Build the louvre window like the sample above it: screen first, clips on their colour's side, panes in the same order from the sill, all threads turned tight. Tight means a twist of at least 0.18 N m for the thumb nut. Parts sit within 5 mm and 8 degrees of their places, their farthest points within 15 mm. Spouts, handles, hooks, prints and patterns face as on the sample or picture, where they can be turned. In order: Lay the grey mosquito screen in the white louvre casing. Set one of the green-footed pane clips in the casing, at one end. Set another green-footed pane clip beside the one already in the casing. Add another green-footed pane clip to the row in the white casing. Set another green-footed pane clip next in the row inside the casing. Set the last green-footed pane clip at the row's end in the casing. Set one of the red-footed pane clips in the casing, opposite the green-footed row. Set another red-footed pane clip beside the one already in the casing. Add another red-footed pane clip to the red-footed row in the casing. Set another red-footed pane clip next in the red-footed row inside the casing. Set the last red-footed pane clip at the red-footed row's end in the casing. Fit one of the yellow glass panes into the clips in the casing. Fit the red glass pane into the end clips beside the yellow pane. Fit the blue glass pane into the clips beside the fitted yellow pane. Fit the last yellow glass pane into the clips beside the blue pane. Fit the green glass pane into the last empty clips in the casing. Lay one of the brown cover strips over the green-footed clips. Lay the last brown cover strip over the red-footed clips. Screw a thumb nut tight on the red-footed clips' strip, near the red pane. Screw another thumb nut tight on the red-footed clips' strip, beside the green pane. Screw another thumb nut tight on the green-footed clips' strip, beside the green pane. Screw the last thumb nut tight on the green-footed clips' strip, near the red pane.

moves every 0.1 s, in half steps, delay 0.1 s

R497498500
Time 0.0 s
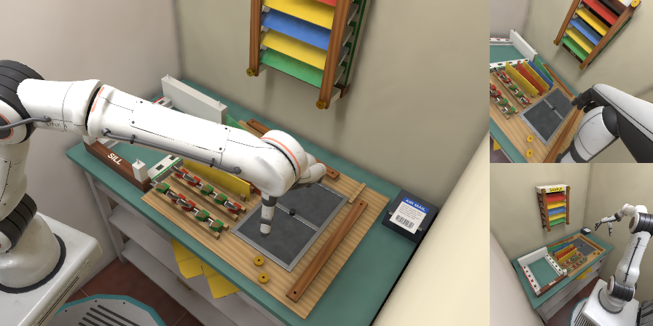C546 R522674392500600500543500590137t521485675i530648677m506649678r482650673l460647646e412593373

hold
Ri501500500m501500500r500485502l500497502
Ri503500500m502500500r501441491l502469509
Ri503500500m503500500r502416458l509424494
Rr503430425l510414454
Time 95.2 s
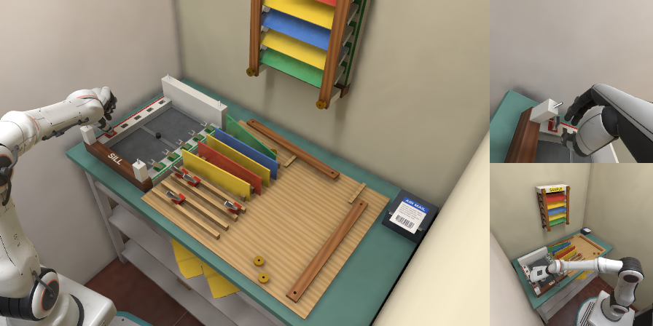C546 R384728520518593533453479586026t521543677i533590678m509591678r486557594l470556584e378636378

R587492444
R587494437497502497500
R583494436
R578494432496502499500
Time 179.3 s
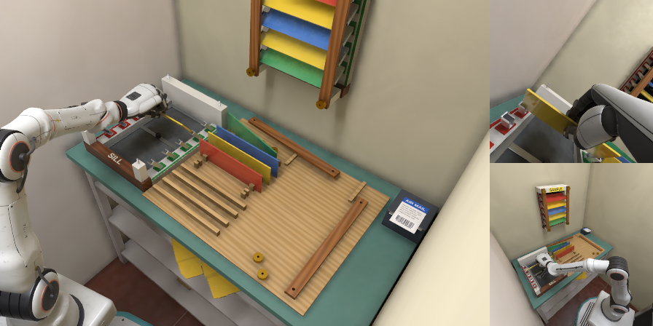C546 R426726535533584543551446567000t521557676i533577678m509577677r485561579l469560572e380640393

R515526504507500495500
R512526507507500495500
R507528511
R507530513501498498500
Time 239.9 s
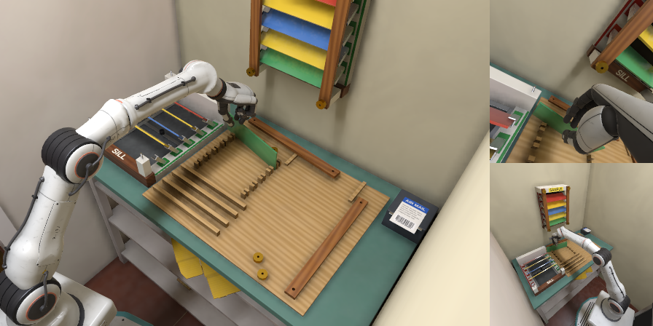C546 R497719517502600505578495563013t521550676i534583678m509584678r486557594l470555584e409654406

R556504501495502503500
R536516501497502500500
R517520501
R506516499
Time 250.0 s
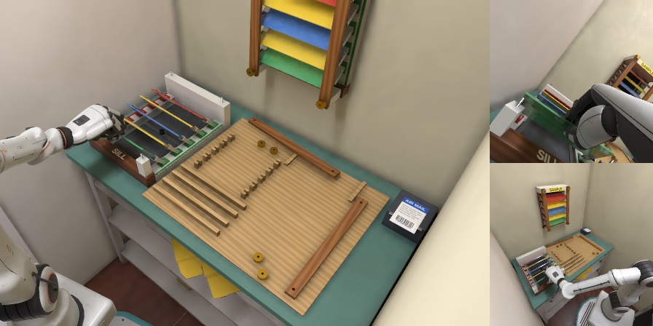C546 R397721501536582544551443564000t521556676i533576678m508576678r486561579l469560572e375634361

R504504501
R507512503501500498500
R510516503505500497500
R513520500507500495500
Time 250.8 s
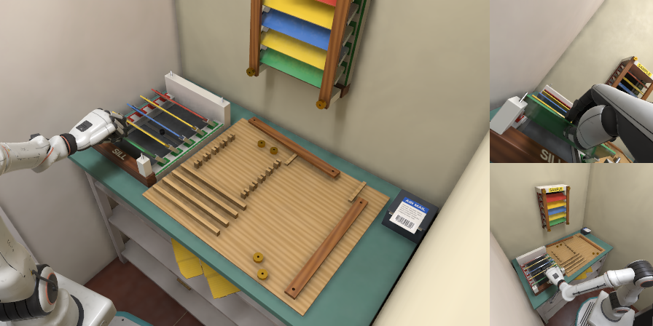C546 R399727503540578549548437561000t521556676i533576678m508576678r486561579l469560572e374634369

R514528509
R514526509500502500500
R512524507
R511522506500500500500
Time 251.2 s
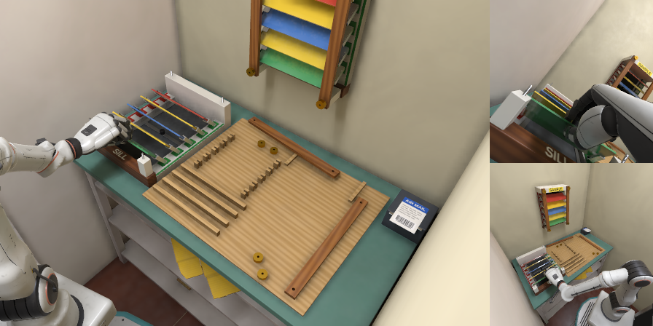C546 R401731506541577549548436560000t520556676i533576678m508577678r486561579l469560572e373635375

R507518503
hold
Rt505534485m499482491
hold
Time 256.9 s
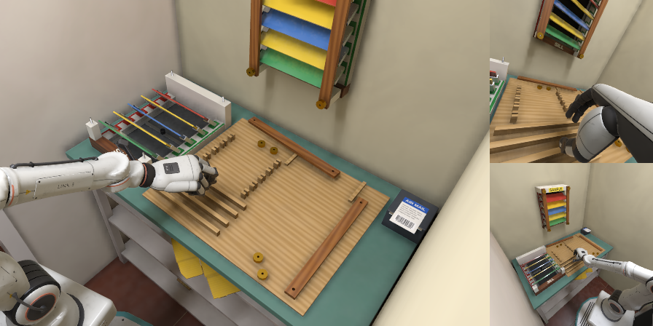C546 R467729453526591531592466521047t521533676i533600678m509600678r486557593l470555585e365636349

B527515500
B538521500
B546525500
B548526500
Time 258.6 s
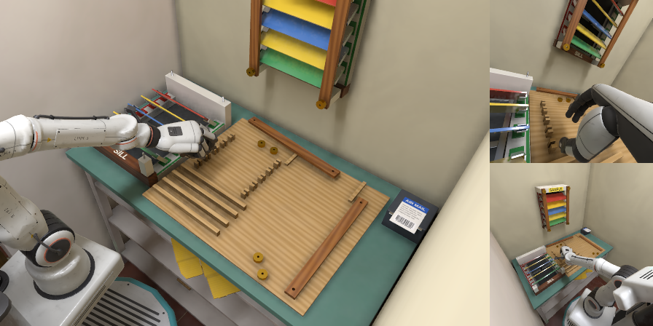C546 R466729489526591531592467520047t521533676i533600678m509600678r486557593l470555585e363635386

R579504441498516509500
R587502437498520512500
R588502435498522512500
R588502435497524510500
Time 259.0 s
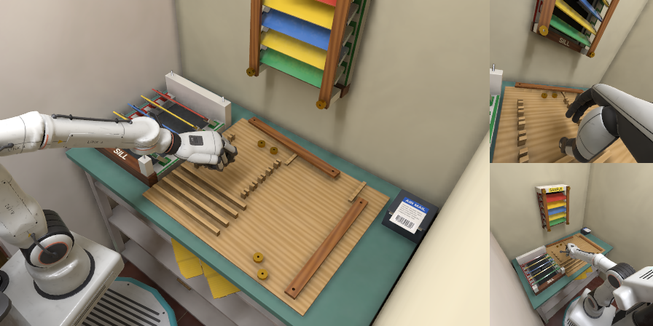C546 R485731476521594527597476508047t521533676i533600678m509600678r486557593l470555585e368634395

R588500435494524511500
R590500434494526511500
R588502435494528511500
R588502435494528511500
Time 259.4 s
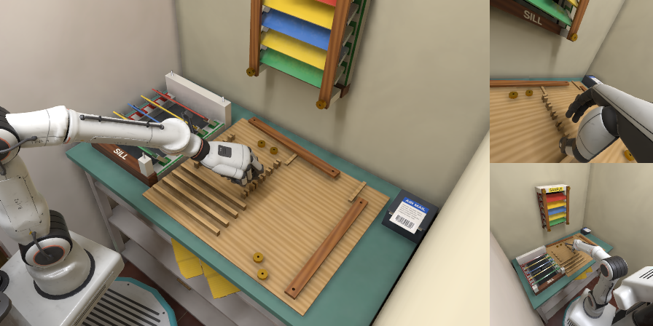C546 R504732461516596521598485491047t521533676i533600678m509600678r486557593l470555585e380634402

R590502434493528512500
R587502437492528509500
R587502437491528508500
R587500437491528508500
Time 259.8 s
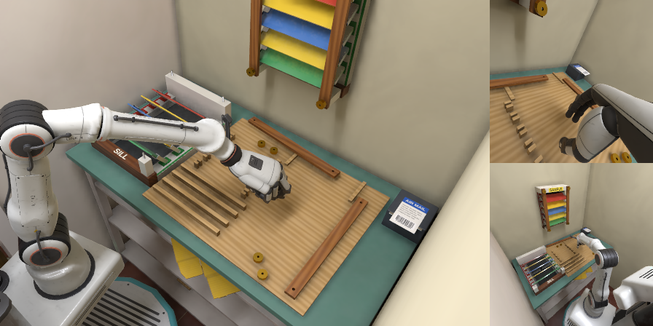C546 R522732449511598515596494473047t521533676i533600678m509600678r486557593l470555585e392637406

R589500438492528507500
R587502437492526507500
R590502434492524507500
R588504435491524505500
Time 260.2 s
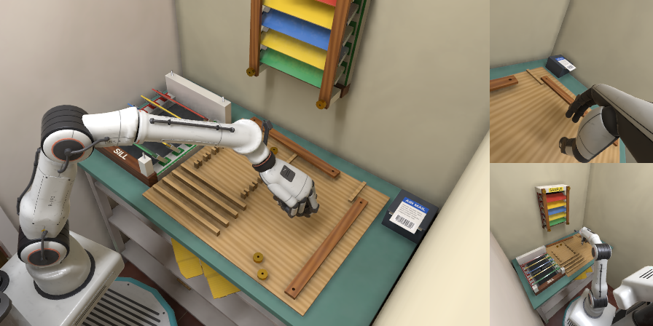C546 R544733433505600508588500453047t521533676i533600678m509600678r486557593l470555585e416646411

R585504440491522505500
R577504446492518504500
R561506457494514501500
R542512467496510499500
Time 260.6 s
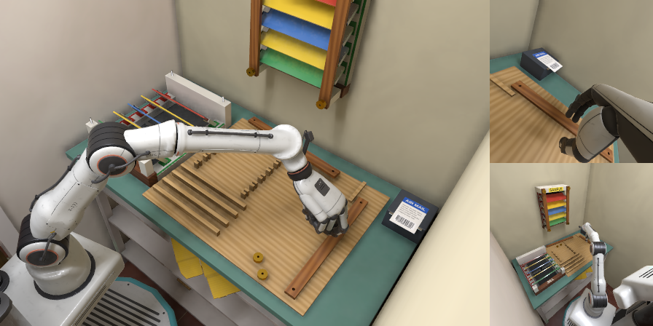C546 R560734421500600503581501441047t521533676i533600678m509600678r486557593l470555585e430656412

R526520480496506499500
R511522493
R501518498
R497508500
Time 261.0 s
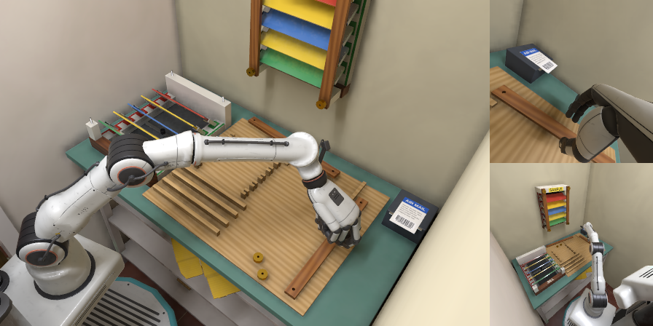C546 R567739416500600500578500437047t521533676i533600678m509600678r486557593l470555585e437664412

hold
hold
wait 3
R497496497
hold
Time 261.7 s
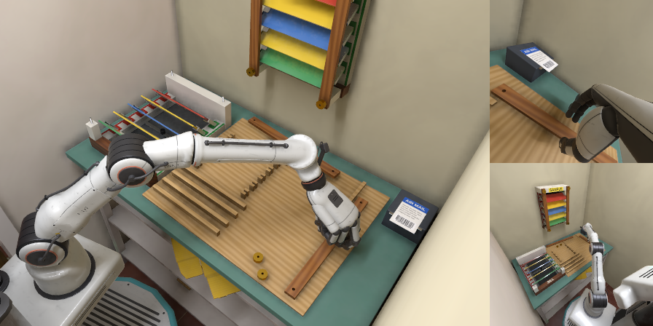C546 R567740416500600500578500437047t521533676i533600678m509600678r486557593l470555585e437663412

hold
hold
R497510497
R497524495
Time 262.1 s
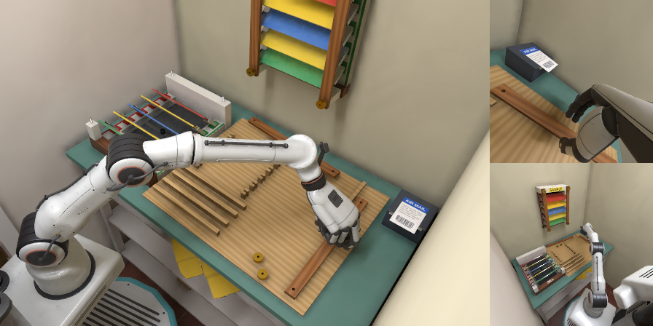C546 R567740416501600500578500437047t521533676i533600678m509600678r486557593l470555585e437663412

R497530495
R498528499
R497522500
R497516500
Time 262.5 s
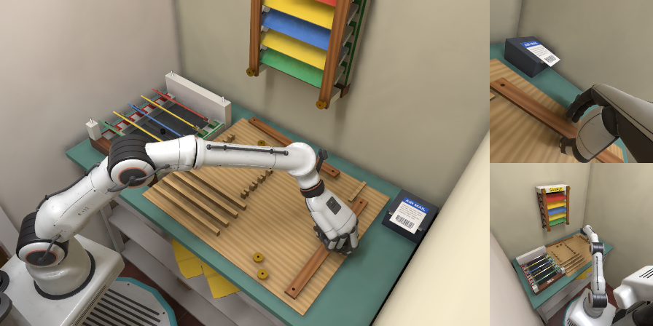C546 R567747416500600500578500437047t521533676i533600678m509600678r486557593l470555585e438664412

hold
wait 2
Rt500506500i500495500m500495500
hold
Rm500495500
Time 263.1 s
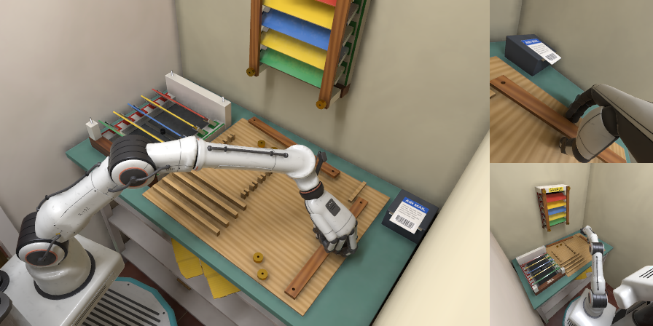C546 R567748416500600500578500437045t521533676i533599678m509599678r486557593l470555585e438664412

Rt500504500i500495500m500495500
Rt500504500m500495500
Rt500504500i500495500m500495500
Rt501500500i500495500m499500500
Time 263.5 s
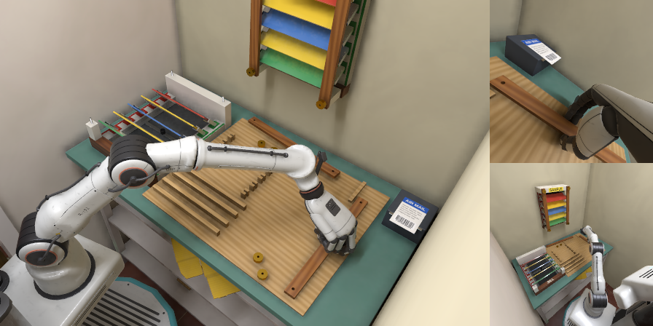C546 R567748416500600500578500437032t521539677i533592678m509592678r486557593l470555585e438664412

Rt500501500i501500500m500499500
Rt501512497i499496499m500494498r500500498l500500498
Rt502524493i498490497m500489496r500500496l500500496
Rt503532489i498485495m499485494r500500496l501500496
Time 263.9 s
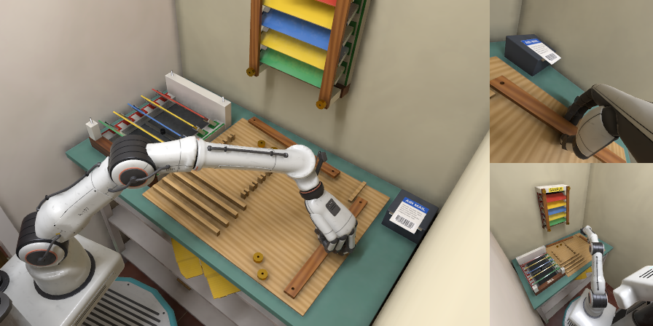C546 R567748416500600500578500437030t521540677i533591678m509591678r486557592l470555584e438664412

Rt503531490r500500496l501501496
Ri498485495r500500496l501501496
Rm499485494r500501496
Rr500501496l500501497
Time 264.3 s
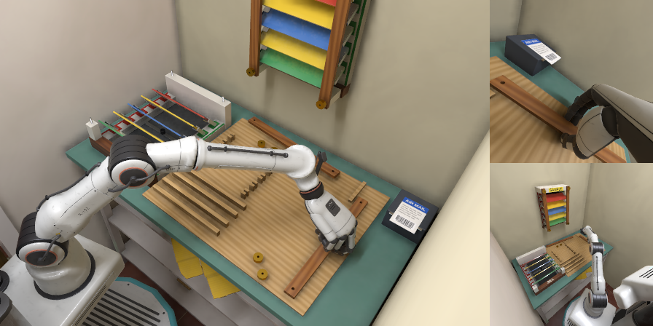C546 R567748416500600500578500437028t521541676i533590678m509590678r486557587l470556578e438664412

Rr499501496l500501497
hold
R498488499r499501497l500501497
R497468500
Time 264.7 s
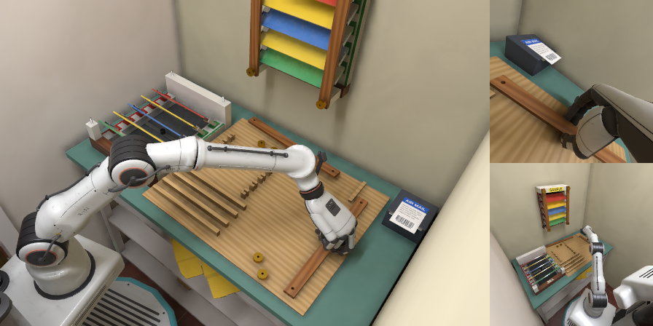C546 R567748416500600500578500437028t521541676i533590678m509590678r486558582l469558575e438664412

R492448504
R481440513r500502498l500501499
R465444531
R443454551
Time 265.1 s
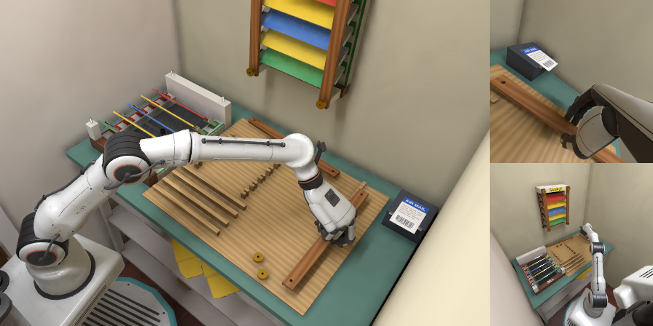C546 R563737419501600500578500437028t521541676i533590678m509590678r486560580l469559573e433660412

R428464563500500500500
R423472566
R420478567
R420482567
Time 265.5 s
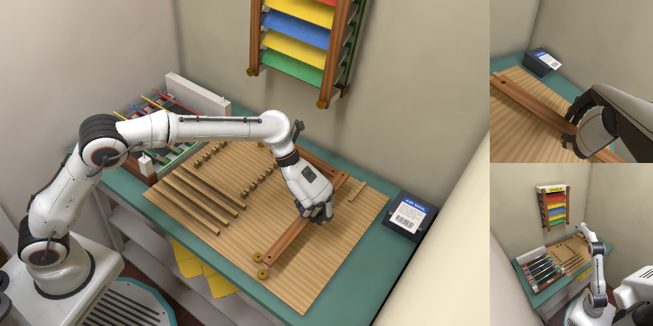C546 R549731431502600500578499437028t521541676i533590678m509590678r486560580l469559573e424652415

R421482569
R418482573
R421484569
R421484569
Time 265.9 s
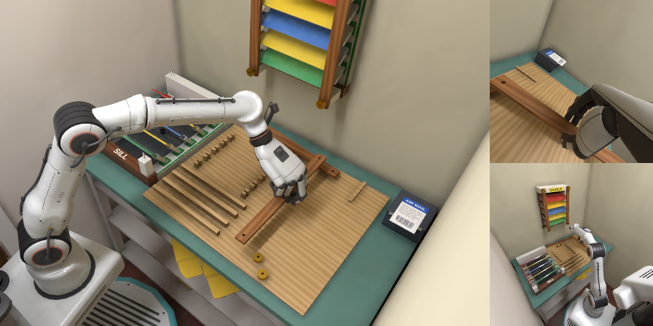C546 R529727448502600500578499437028t521541676i533590678m509590678r486560580l469559573e409644418

R421484569
R419482571
R421482569
R422482568
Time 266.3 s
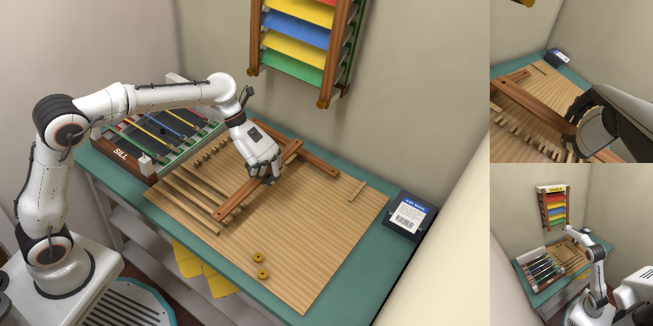C546 R514724462502600500578499437028t521541676i533590678m509590678r486560580l469559573e402642419

R421482569
R419480571
R422480568
R421480569
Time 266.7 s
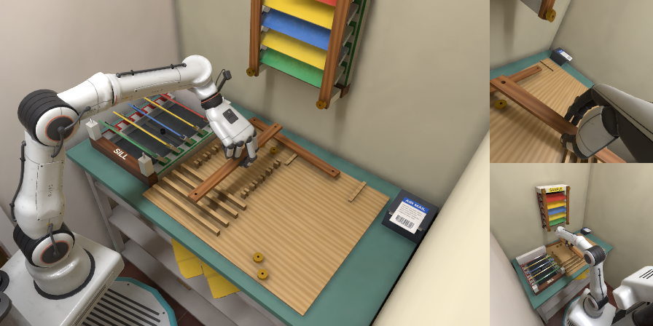C546 R494720479502600500578499437028t521541676i533590678m509590678r486560580l469559573e394640421

R422480568
R423478569
R421478572502498504500
R422478568
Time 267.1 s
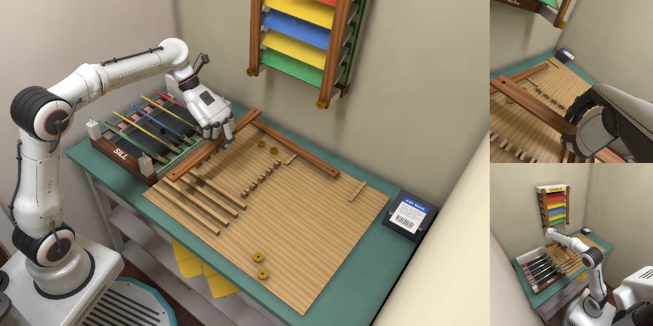C546 R479716492502600500578499437028t521541676i533590678m509590678r486560580l469559573e391640424

R423478566
R425478568
R431482563
R443486551
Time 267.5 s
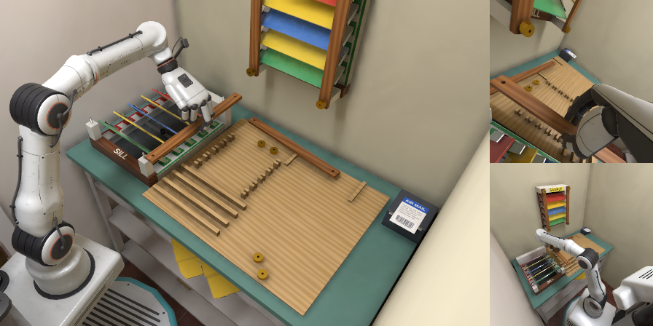C546 R462711506501600501578500437028t521541676i533590678m509590678r486560580l469559573e388641429

R456494539
R471504526
R484514513
R493518505
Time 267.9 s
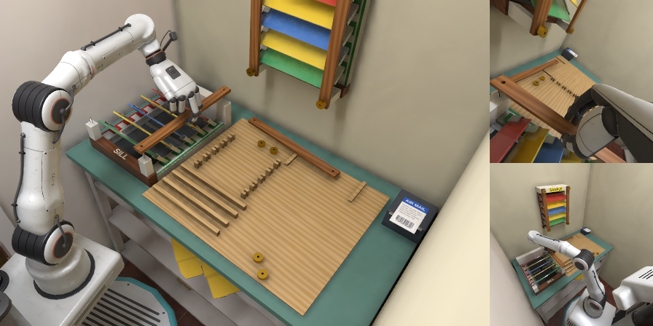C546 R453712514500600500578500437028t521541676i533590678m509590678r486560580l469559573e387643435

R498512499
hold
hold
hold
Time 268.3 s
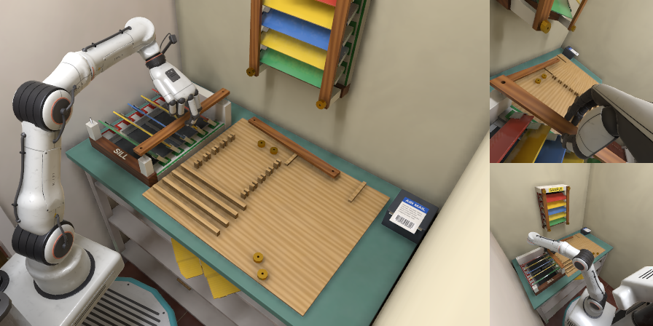C546 R453714514500600501578501437028t521541676i533590678m509590678r486560580l469559573e387643435

hold
Rt502530491r500501499
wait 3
R500498497
R501500496
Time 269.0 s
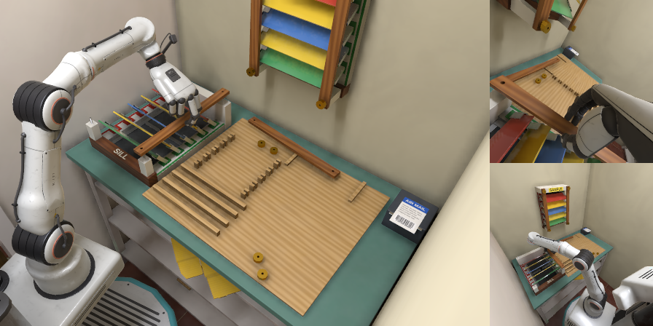C546 R453714514500600501578501437028t521541676i533590678m509590678r486561579l469559572e387643435

hold
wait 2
R498500499
R498506499502500501500
R501508498
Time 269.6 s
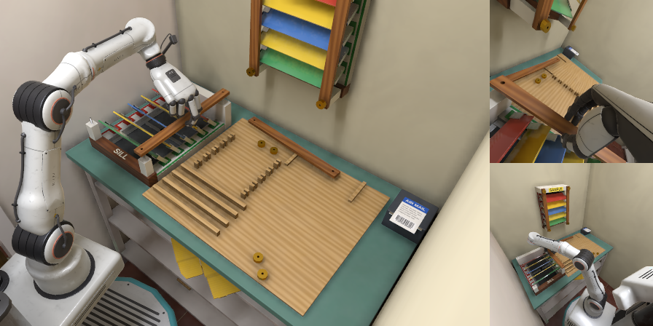C546 R453714514500600501578501437028t521541676i533590678m509590678r486561579l469559572e387643435

R504504495
R503500497
R500500500
R497500500
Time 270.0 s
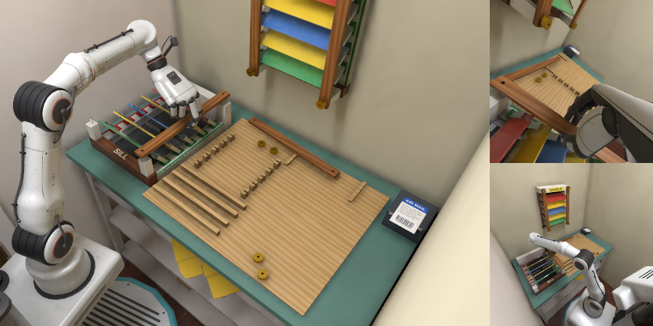C546 R453716514499600501578502438028t521541676i533590678m509590678r486561579l469559572e387643434

R496500499
R497498495
hold
R502500494
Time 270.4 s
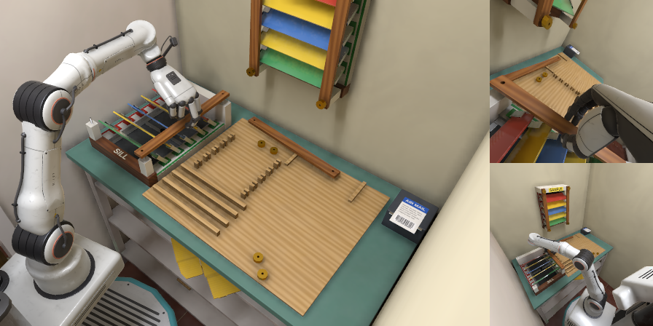C546 R453716514499600501578501438028t521541676i533590678m509590678r486561579l469559572e387643434

R504502495
R503504497
R500506497
R498510499
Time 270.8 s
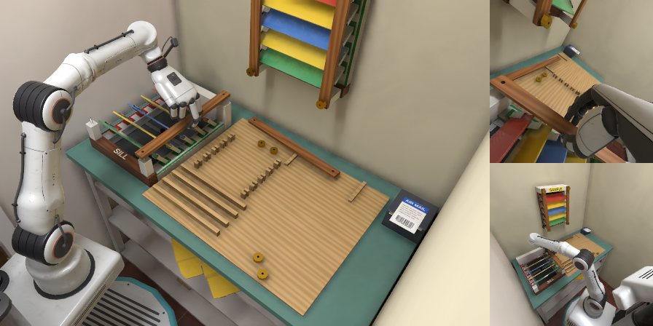C546 R453717514499600501578502437028t521541676i533590678m509590678r486561579l469559572e387643434

R497510500
R497506500
R498500499
hold
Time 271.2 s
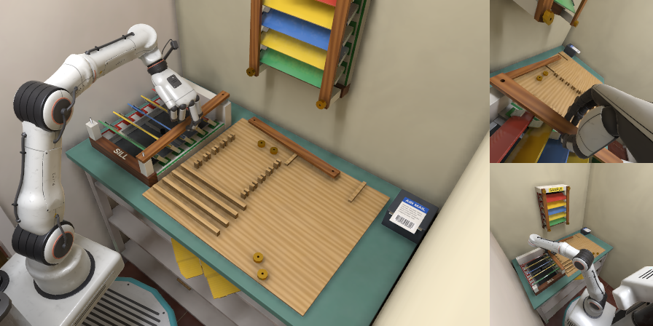C546 R453719514499600501578501437028t521541676i533590678m509590678r486561579l469559572e387643435

hold
R498492499
R497488500
hold
R497496500
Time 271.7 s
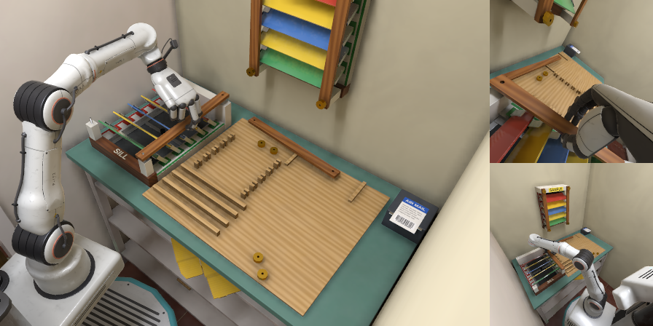C546 R453718515499600501578501437028t521541676i533590678m509590678r486561579l469559572e387643435

hold
hold
R501500496
R502500494
R505500494
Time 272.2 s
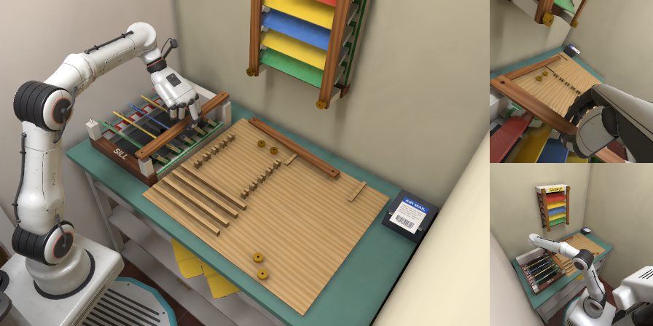C546 R453718515499600501578501437028t521541676i533590678m509590678r486561579l469559572e387643435

hold
R500500497
R498504499
hold
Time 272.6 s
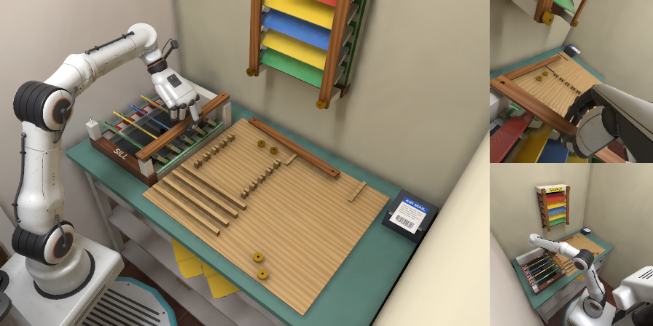C546 R453719514499600501578502437028t521541677i533590678m509590678r486561579l469559572e387643435

hold
hold
R500504497
R500512497
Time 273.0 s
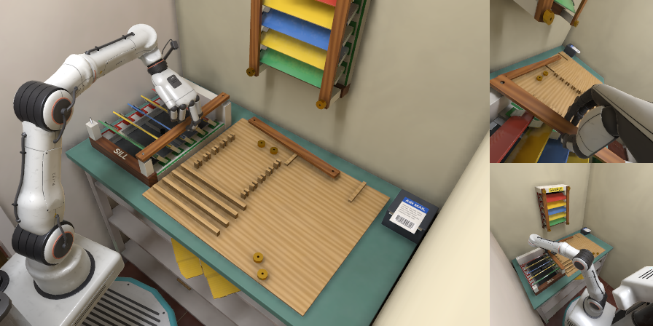C546 R453720514499600501578502437028t521541677i533590678m509590678r486561579l469559572e387643435

R498514499
R500512497
R500506497
hold
